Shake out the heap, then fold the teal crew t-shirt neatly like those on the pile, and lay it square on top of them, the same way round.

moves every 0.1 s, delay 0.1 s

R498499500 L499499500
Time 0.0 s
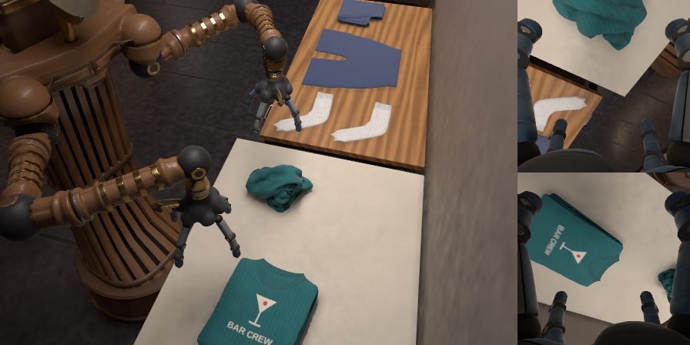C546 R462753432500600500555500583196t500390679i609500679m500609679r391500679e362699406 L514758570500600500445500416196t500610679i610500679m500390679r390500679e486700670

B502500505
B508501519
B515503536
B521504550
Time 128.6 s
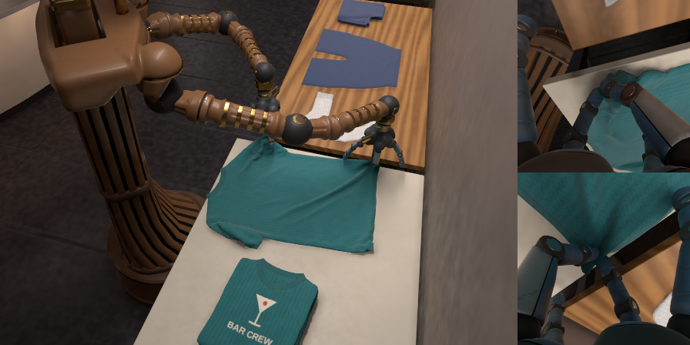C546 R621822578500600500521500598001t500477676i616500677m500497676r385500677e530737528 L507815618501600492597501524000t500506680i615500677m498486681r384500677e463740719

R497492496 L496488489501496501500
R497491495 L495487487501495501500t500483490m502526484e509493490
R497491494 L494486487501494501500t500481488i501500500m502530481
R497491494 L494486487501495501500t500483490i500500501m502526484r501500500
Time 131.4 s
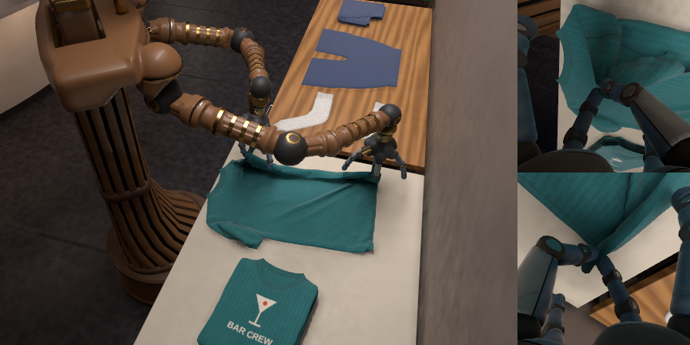C546 R615813552500600500521500598001t500477676i616500677m500497676r385500677e523734502 L491800565483597483567524570000t500506680i615500677m499486682r385500677e481740679

R497505492 L494514485498496501500
R496506493 L495514486498497501500
R496506493 L495514487498498501500
R497506493 L495514489498498501500e498509493
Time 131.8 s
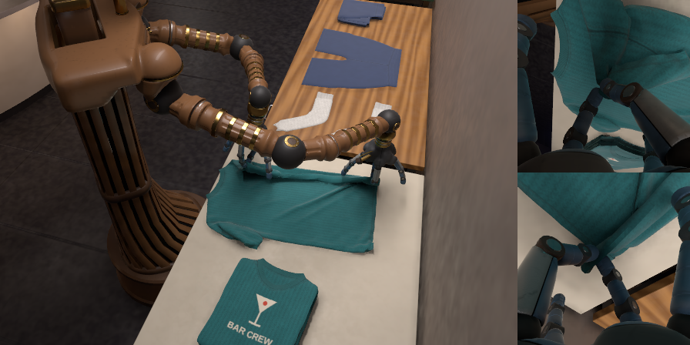C546 R614817548500600500521500598001t500477676i616500677m500497676r385500677e522735499 L489806558482596479563528573000t500506680i615500677m499486682r385500677e480746675

R498506494 L495515489498498501500e498509494
R497506495 L496515489498498501500e497512493
R497506495 L496515490498498501500e497512494
R498505495 L496514491497497501500
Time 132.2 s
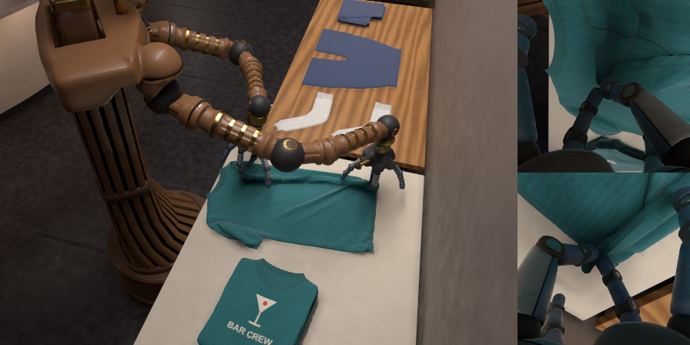C546 R614820545500600500521500598001t500477676i616500677m500497676r385500677e521737498 L487814553480595476560531574000t500506680i615500677m499486682r385500677e479751672

R498505496 L496513492
R497504496 L497510494499498500500
R497503497 L498508496499499500500
R498501499 L498505497499499500500
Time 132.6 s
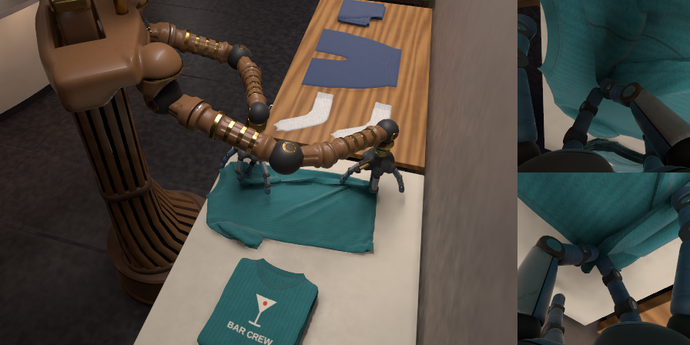C546 R613823543500600500521500598001t500477676i616500677m500497676r385500677e520739497 L486819550480594474557533575000t500506680i615500677m499486682r385500677e478755670

R499499500
hold
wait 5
R498498500
hold
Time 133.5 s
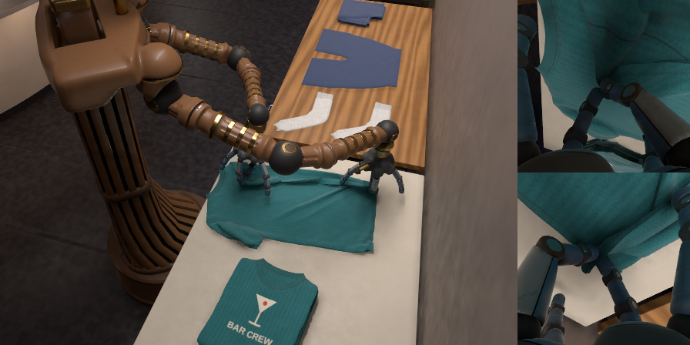C546 R613823543500600500521500598001t500477676i616500677m500497676r385500677e520739497 L486820549480594473557534575000t500506680i615500677m499486682r385500677e477756670

hold
hold
R499501500 L498502499
R499503500 L498505498
R499504501 L498506497
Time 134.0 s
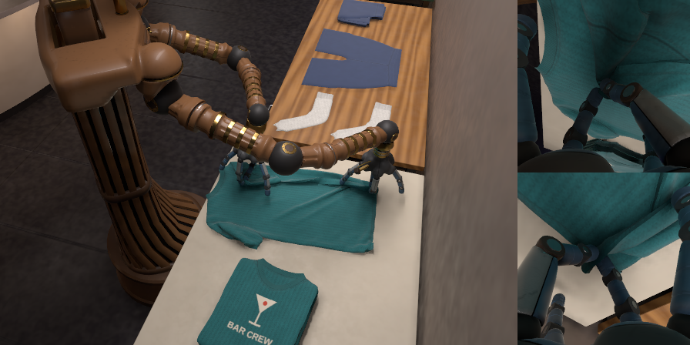C546 R613823543500600500521500598001t500477676i616500677m500497676r385500677e520739496 L486821549480594473557534575000t500506680i615500677m499486682r385500677e477756670

R498503501 L498505498
R498503500 L498505498
R499503500 L498505498
L498503499
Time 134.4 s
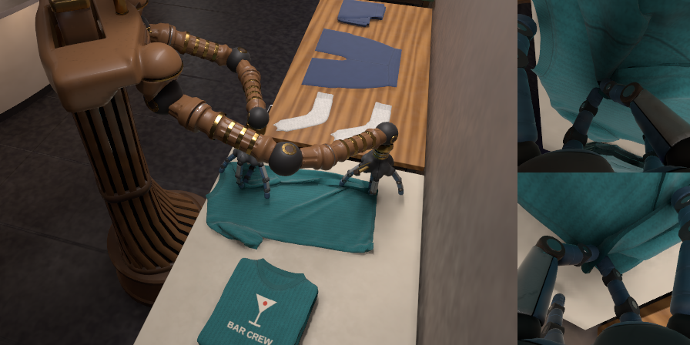C546 R613826543500600500521500598001t500477676i616500677m500497676r385500677e520741497 L486823547480594473557534575000t500506680i615500677m499486682r385500677e477758668

hold
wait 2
Rt500518490i501500500m500473477r499500500 Lt500486492i501500500m501523486r498500499
Rt500508495i510500495m500492490r489500495 Lt500499496i511500495m501510491r489500495
Rt500492501i520500488m500523502r483500491 Lt500517499i517500491m501490496r483500491
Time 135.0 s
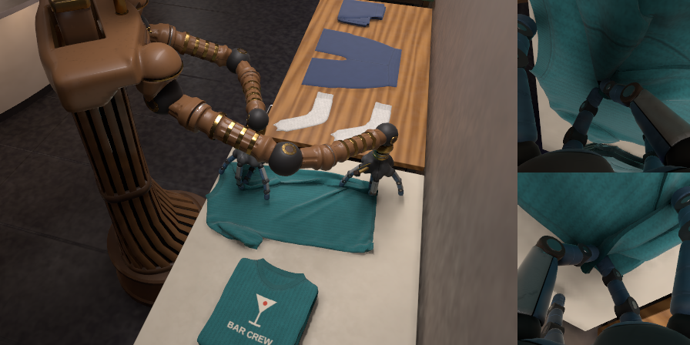C546 R613826543500600500521500598001t500477676i616500677m500497676r384500677e520741497 L486824547480594473557534575000t500506680i616500677m499486682r385500677e477758668

Rt500483503i523500486m499541503r478500487 Lt500528499i522500487m501478499r478500487
Rt500480505i519500487m499544505r482500488 Lt500528500i518500488m500476500r481500487
Rt500488503i513500490m500529503r486500489 Lt500516500i514500489m500484502r485500489
Rm500511501 Lt500505500m500494500r491500492
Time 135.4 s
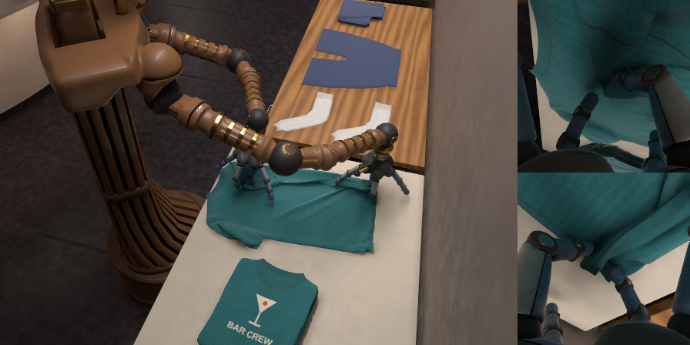C546 R613826543500600500521500598046t500464678i640500663m500529678r362500665e520741497 L486824547480594473557534575040t500530679i638500665m500471679r363500665e477758668

Rr495500496 Li505500496m500499500
Rt500501500i505500496 Li505500496r499500499
Rt500501500r495500496 Lr495500496
Ri503500497 Lr495500496
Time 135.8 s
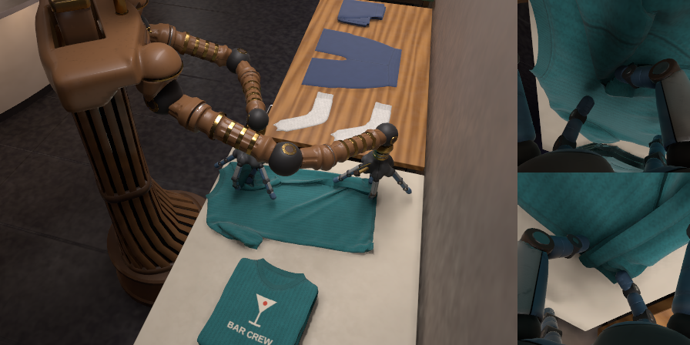C546 R613826543500600500521500598061t500460679i644500660m500540679r356500660e520741497 L486824547480594473557534575050t500535679i644500659m500465679r358500661e477758668

Ri501500499 Lr497500497
hold
hold
Rr498500498 Lr497500497
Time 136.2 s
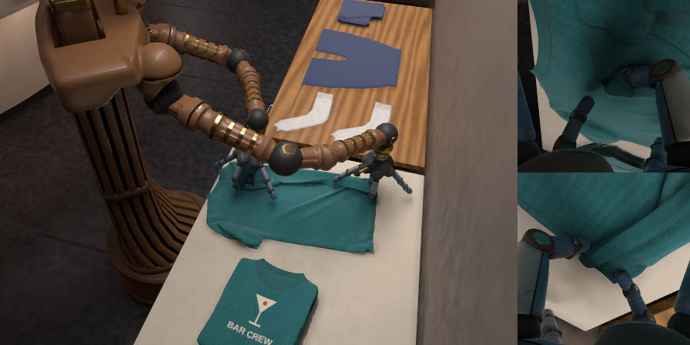C546 R613826543500600500521500598060t500460679i646500657m500540679r356500659e520741497 L486824547480594473557534575050t500535679i645500659m500465679r356500659e477758668

hold
hold
hold
hold
Rr497500497 Lr497500497
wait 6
R498494500t500496500m500504500 L499495501t500505500m500496500
R498487499t500490500m500509500 L499491501t500512500m500490500
R497480497t500485500m500514500 L499485501t500516500m500485500e504491499
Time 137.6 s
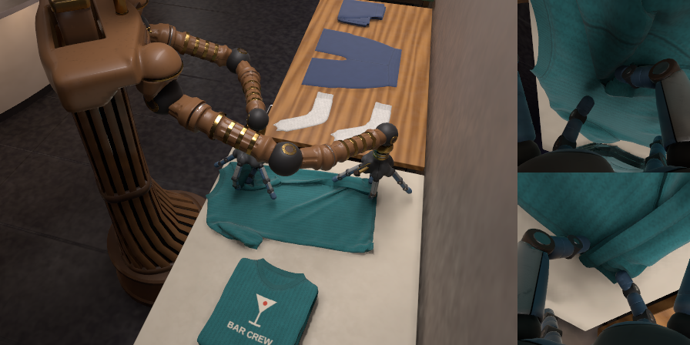C546 R613826543500600500521500598061t500460679i646500657m500540679r356500660e520741497 L486824547480594473557534575052t500535679i645500659m500465679r357500660e477758668

R496475495t500484500m500517500 L499480501t500517500m500482500e504490500
R496472493 L499477502t500515500m500483500e504489500
R495473491 L499476503501499501500e505487499
R493473490 L499476504502497500500e505487500
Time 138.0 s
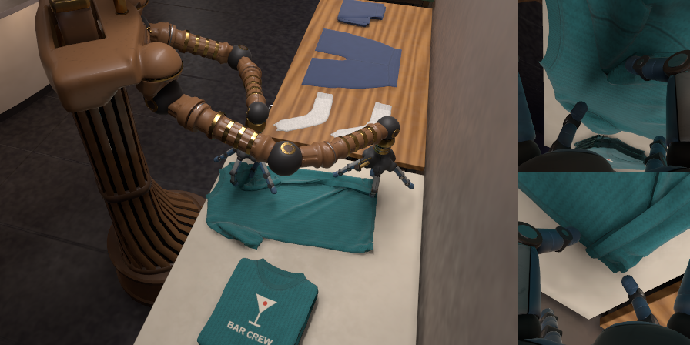C546 R612816540500600500521500598095t500442679i646500657m500557679r356500660e519736493 L486816548480594473557534575089t500555679i645500659m500447679r357500660e479754669

R491474489e496487489 L498476504502497500500t500501500e505486501
R488475487e494487486 L498477506502497500500
R486475485 L498477508502496500500
R483477483 L497477509502496500500
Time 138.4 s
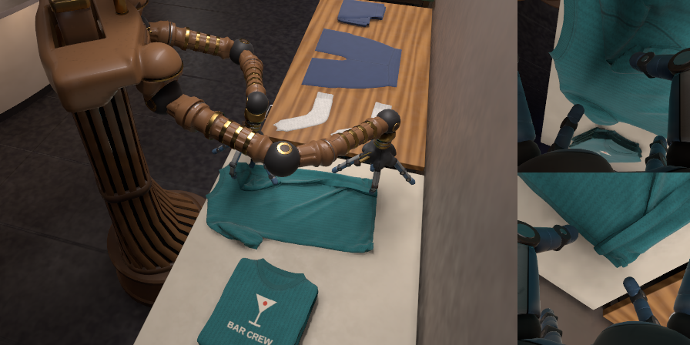C546 R609804535501600500521500598100t500441679i646500657m500560679r356500660e516730486 L486805550481595475553531579100t500560679i645500659m500440679r357500660e481747670

R482478482 L497477510503497500500
R480480481 L497477511503497500500
R478481480 L497478513502496500500
R478483480e486492481 L497479513502496500500
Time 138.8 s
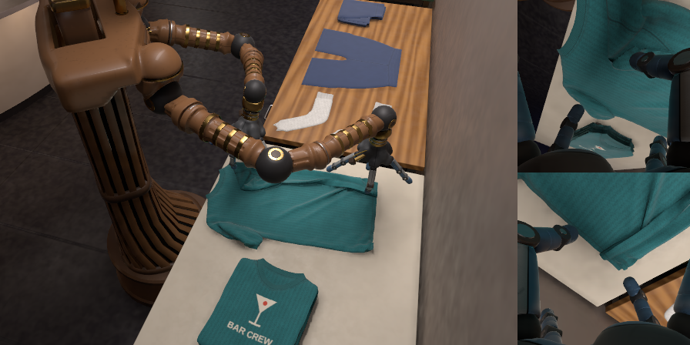C546 R601795527501600500521500598100t500441679i646500657m500560679r356500660e509727475 L485795554483596477548528583100t500560679i645500659m500440679r357500660e482742672

R479485481 L497482512503497500500
R483489485 L497487509502498500500
R488493490 L498491507
R494497495 L499495504
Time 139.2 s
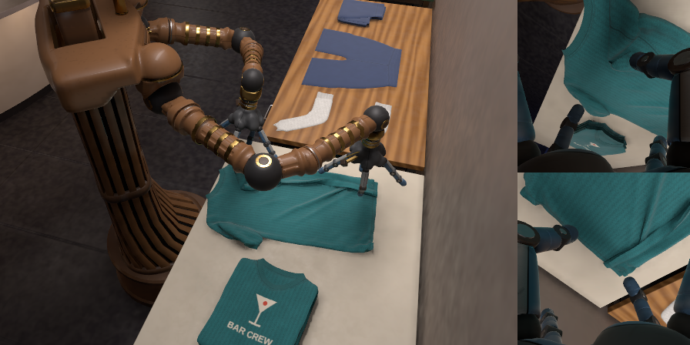C546 R593789518501600500521500598100t500441679i646500657m500560679r356500660e502724466 L484788559485597479544526586100t500560679i645500659m500440679r357500660e482738676

hold
hold
hold
hold
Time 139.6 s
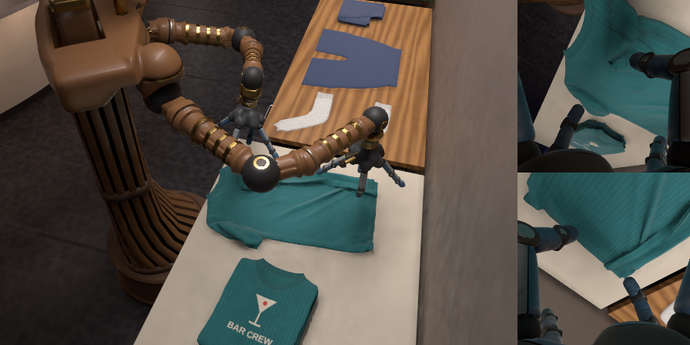C546 R591789517500600500521500598100t500441679i646500657m500560679r356500660e501724465 L484787560484597479544526586100t500560679i645500659m500440679r357500660e482737676

B496495500
B489487500
B482478501
B476469500
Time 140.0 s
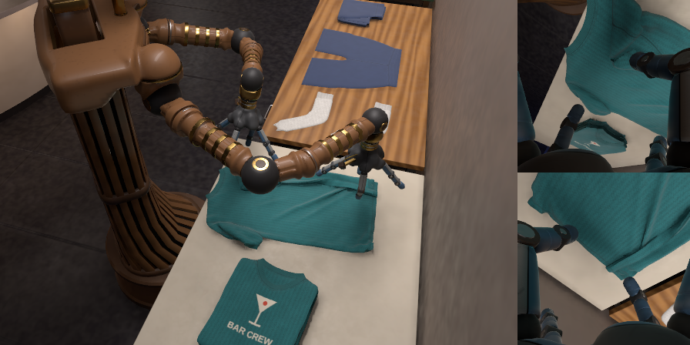C546 R590788513500600499521501598100t500441679i646500657m500560679r356500660e500724462 L483787556484596479543526586100t500560679i645500659m500440679r357500660e481737673

B470462500
B466457500
B463454500
B462453500
